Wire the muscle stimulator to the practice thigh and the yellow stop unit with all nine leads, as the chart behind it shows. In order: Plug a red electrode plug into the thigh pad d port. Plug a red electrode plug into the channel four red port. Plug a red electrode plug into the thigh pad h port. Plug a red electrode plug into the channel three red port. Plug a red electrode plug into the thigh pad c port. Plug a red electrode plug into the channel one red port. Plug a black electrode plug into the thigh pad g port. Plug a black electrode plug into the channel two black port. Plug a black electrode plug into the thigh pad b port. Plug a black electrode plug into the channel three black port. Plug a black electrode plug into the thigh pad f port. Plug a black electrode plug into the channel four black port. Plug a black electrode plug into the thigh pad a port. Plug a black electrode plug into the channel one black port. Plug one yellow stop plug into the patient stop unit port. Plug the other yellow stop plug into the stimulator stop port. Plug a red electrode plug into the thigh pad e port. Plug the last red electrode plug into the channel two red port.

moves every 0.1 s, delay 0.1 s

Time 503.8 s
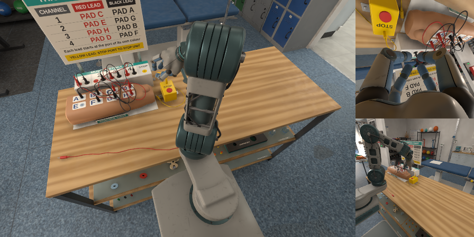C556 R482625398440573533424435504025t500478658i521500657m500522657r478500657e518547317 E482556

R522509490489511508500
R521510492489511509500
R521510495489511509500
R522511497489511509500
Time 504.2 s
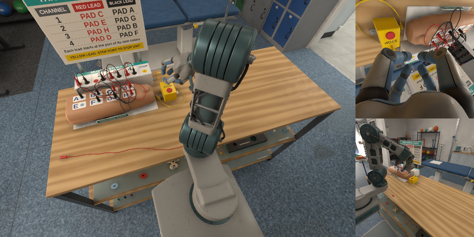C556 R491628394436570532435429527025t500478658i522500657m500522657r478500657e523547319 E482556

R522511496489511508500
R522512496489511508500
R521514496488510509500
R521516494488510509500
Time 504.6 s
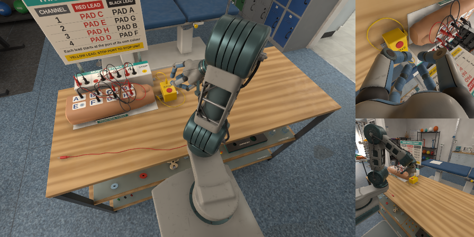C556 R500633392433567532451428549025t500478658i522500657m500522657r478500657e530547323 E482556

R521517492488510508500
R518520487488510508500
R515524484488510508500e520508510
R511531484488510508500e519513513
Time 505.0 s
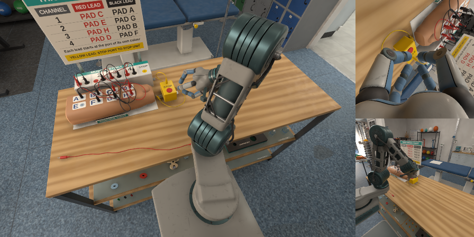C556 R510642388429563531472434570025t500478658i522500657m500522657r478500657e543550330 E482556

R505540487489508507500e521520518
R501542492492506505500e519524518
R498537496495504502500e514524516
R496527498497502501500e505517508
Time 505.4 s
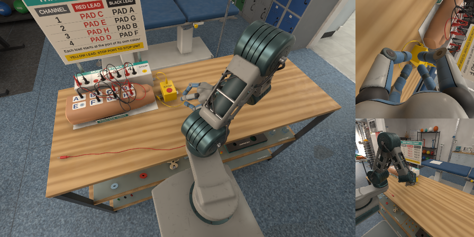C556 R512656383426560531486441580025t500478658i522500657m500522657r478500657e550558336 E482556

R498513499
hold
hold
hold
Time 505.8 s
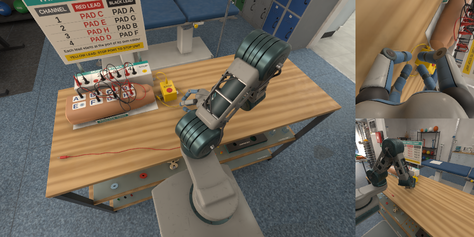C556 R511663383426560531488443581025t500478658i522500657m500522657r478500657e552563339 E482556

R486501505
R472503508500500499500
R466505510
R469506509
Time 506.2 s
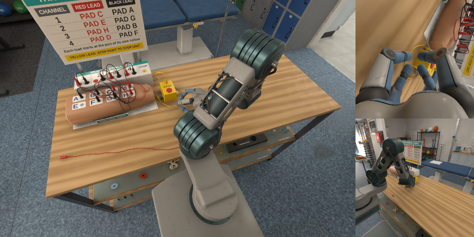C556 R503664385426560530487444582025t500478658i522500657m500522657r478500657e546563342 E482556

R477506507
R483507505
R490508503
R495508502
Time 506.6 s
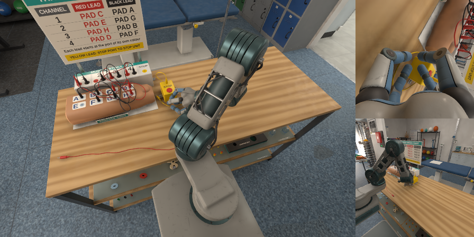C556 R494667388426561530487444582025t500478658i522500657m500522657r478500657e542565345 E482556

R498506501
R499505500t500506499i495500500m500496500r505500500
R500505499
R500504500t500505500i495500500m500496500
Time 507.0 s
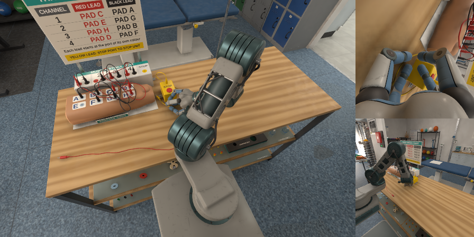C556 R493670388426560531487443582021t500481657i520500657m500521657r480500657e543568347 E482556

R500504500t500504500i495500500m500496500r505500500
R500504500t500504500i495500500m500496500r505500500
R500504500t500504500i495500500m500496500
R500503500t500504501i495500500m500496500r504500501
